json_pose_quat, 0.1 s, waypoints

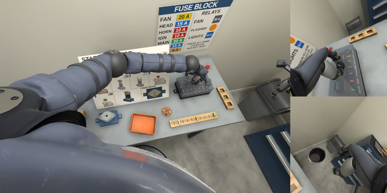R 635 -431 159, -1 0 -100, 84 -54 -1, 38, tips 15 20 124, 24 73 125, 6 73 125, -10 40 66, -21 39 60. L 601 -79 86, 0 -1 -100, -82 57 -1, 21, tips 15 -28 124, 24 -64 125, 6 -64 125, -10 -43 56, -22 -42 51. Base. Head 23 63. Camera 109 24 709, 42 18 -89, 39 -92 0
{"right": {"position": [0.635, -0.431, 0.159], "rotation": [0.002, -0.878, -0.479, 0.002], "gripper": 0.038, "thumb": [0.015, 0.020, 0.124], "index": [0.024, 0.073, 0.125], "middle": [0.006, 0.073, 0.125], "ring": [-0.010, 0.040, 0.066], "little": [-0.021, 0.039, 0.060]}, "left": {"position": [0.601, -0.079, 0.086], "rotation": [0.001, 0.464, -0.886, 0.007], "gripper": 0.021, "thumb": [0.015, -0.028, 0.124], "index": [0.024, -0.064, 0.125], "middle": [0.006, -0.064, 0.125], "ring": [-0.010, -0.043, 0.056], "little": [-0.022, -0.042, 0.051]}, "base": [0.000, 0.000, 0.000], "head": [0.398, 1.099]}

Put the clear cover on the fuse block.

{"right": {"rotation": [-0.002, -0.877, -0.480, 0.005], "ring": [-0.010, 0.041, 0.065], "little": [-0.021, 0.040, 0.060]}, "left": {"position": [0.602, -0.079, 0.082], "gripper": 0.007, "thumb": [0.019, -0.052, 0.116], "index": [0.022, -0.051, 0.121], "middle": [0.006, -0.053, 0.120], "ring": [-0.010, -0.043, 0.055], "little": [-0.021, -0.041, 0.052]}, "head": [0.382, 1.088]}
